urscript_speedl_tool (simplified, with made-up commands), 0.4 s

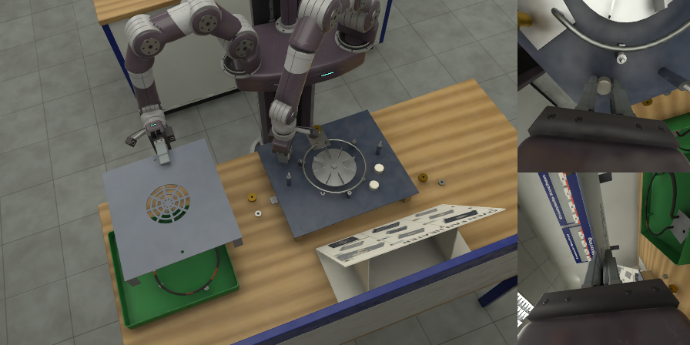R -343 1064 672, 33 -6 -94, 2 100 -5, 8. L -1 1194 765, 0 100 0, -33 0 -94, 27. Base. Camera 1277, -6 86 51, 100 7 0

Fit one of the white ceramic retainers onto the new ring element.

right: speedl(in_tool([0.000, 0.000, 0.000, 0.00, 0.00, 0.00]), a=5)
right: rq_move(255)
left: speedl(in_tool([0.029, 0.008, -0.082, 0.00, 0.00, 0.00]), a=5)
left: rq_move(255)
set_base([0.000, 0.000, 0.000])
